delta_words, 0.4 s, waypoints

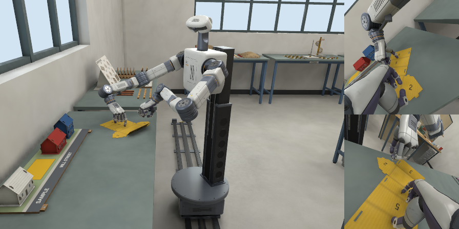R -322 658 1552, 0 100 0, 81 0 -59, 47, tips 15 4 123, 15 90 124, 6 43 75, -10 41 66, -21 39 60. L -159 629 1574, -5 100 -1, 100 5 1, 5, tips 18 -33 106, 18 -61 108, 7 -43 74, -10 -40 66, -22 -39 60. Base. Camera 673, 1 36 93, 100 -2 0

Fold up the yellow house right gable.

R down 13 tipaway 0t499500500i500500500m500500500r500500500l500500500 L right 15 down 20 away 34 cw 18 close 1t500500499i500500500m500500499r500500500l500500500 B500500500
